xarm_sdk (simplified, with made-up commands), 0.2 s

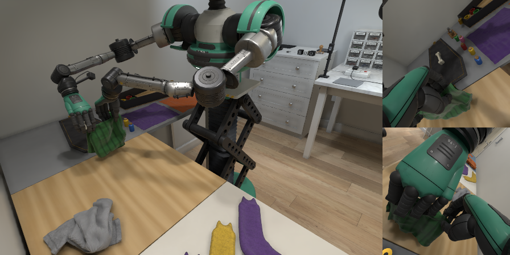R 546 -198 924, 0 3 -100, 2 100 3, 0, tips 16 45 121, 21 59 125, 4 60 124, -13 57 121, -28 59 109. L 445 -191 923, 0 0 -100, 1 100 0, 0, tips 16 -44 122, 21 -59 124, 4 -58 124, -12 -56 122, -28 -57 109. Base. Camera 772 616 1330, -59 -63 -50, -71 70 -5
right.set_servo_cartesian([545.9, -197.6, 924.4, 178.5, 0.1, 178.7])
right.set_gripper_position(0)
right.move_thumb(16.1, 44.9, 121.2)
right.move_index(21.0, 59.2, 124.7)
right.move_middle(3.9, 60.1, 124.0)
right.move_ring(-12.6, 56.6, 121.4)
right.move_little(-27.6, 58.7, 108.9)
left.set_servo_cartesian([444.7, -190.6, 923.2, 179.9, 0.2, 179.6])
left.set_gripper_position(1)
left.move_thumb(16.3, -43.6, 121.5)
left.move_index(20.8, -59.1, 124.4)
left.move_middle(3.7, -58.2, 124.3)
left.move_ring(-12.5, -56.0, 121.6)
left.move_little(-27.6, -57.3, 109.3)
base.move(0.0, 0.0, 0.0)

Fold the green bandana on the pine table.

right.set_servo_cartesian([546.3, -169.6, 926.9, 178.5, 0.1, 178.7])
right.move_thumb(16.9, 52.6, 118.1)
right.move_index(20.6, 52.3, 122.4)
right.move_middle(4.0, 58.8, 123.7)
right.move_ring(-12.6, 56.5, 121.4)
right.move_little(-27.5, 58.7, 108.9)
left.set_servo_cartesian([444.9, -162.4, 926.1, 179.8, 0.1, 179.6])
left.set_gripper_position(5)
left.move_thumb(17.1, -51.5, 118.4)
left.move_index(20.4, -52.4, 122.2)
left.move_middle(3.9, -56.9, 123.8)
left.move_ring(-12.5, -55.9, 121.6)
base.move(0.0, -0.1, 0.0)
